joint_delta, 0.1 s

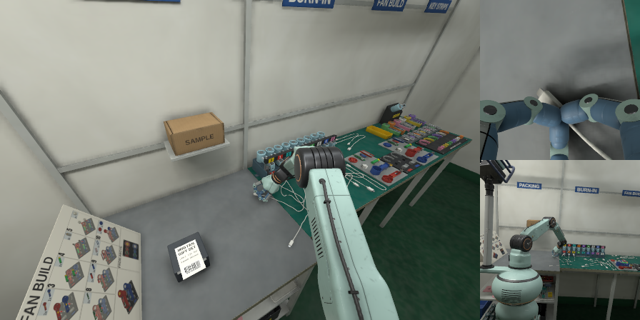R joints 31 57 71 49 49 70, 599 -229 12, 36 37 -86, -60 -61 -52, 1, tips 0 -7 131, 9 4 132, -8 4 133. Torso joints 266. Base. Camera 51 169 731, 71 -38 -59, -47 -88 0

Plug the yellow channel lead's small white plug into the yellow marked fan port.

R510481512493511500499t500504498i491496493m509495493 B500500500
